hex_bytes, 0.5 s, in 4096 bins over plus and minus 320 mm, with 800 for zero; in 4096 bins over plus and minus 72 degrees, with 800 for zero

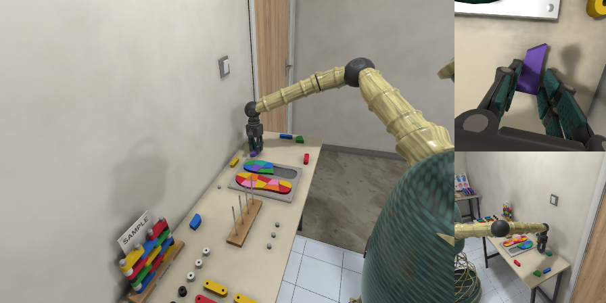R 79 691 1104, 2 100 -1, -76 2 64, 34. Base. Camera 730, -7 53 84, 99 12 0

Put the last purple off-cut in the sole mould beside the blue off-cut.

8686D57097FC7FBA3EB9E800800800
